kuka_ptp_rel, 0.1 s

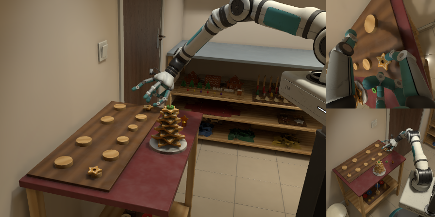R joints 61 72 61 -128 -57 -82, 540 -518 57, 60 27 -76, -80 28 -53, 80, tips 0 -93 146, 29 -10 146, -12 -17 93, -18 25 147, -86 -28 147. Torso joints 793. Base. Camera 684 790 566, -14 -91 -38, -99 14 4

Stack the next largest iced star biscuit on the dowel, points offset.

PTP_REL {A1 -0.16, A2 0.76, A3 -0.69, A4 0.10, A5 0.13, A6 0.01}
GRIP(80.0)
